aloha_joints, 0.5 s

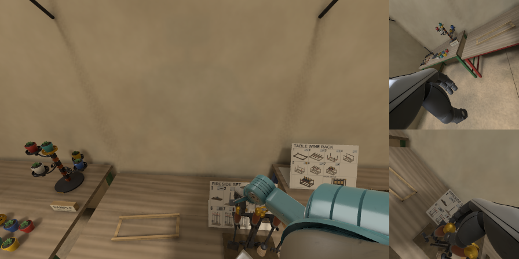R joints -31 30 19 119 18 -72 40, 248 -447 1073, -15 12 -98, 76 -62 -19, 19, tips 14 28 124, 21 64 125, 4 60 125. L joints -63 33 12 104 48 -8 -13, 95 419 983, 0 0 -100, -100 0 0, 49, tips 15 -15 124, 21 -79 126, 4 -79 125. Torso joints 627. Base. Head -41 33. Camera 79 -58 1706, 64 -55 -54, -65 -76 0
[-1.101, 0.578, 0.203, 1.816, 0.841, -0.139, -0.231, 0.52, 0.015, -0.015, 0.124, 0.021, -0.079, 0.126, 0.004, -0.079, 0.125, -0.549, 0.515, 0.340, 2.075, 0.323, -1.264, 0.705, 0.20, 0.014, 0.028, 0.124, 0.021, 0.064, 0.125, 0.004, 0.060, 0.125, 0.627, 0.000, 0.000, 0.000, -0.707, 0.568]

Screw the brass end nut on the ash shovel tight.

[-1.101, 0.575, 0.205, 1.819, 0.839, -0.142, -0.231, 0.51, 0.015, -0.014, 0.124, 0.021, -0.079, 0.126, 0.004, -0.079, 0.125, -0.216, 0.207, 0.344, 1.992, -0.196, -1.826, 1.472, 0.04, 0.017, 0.041, 0.121, 0.020, 0.057, 0.123, 0.004, 0.058, 0.124, 0.627, 0.000, 0.000, 0.000, -0.706, 0.568]
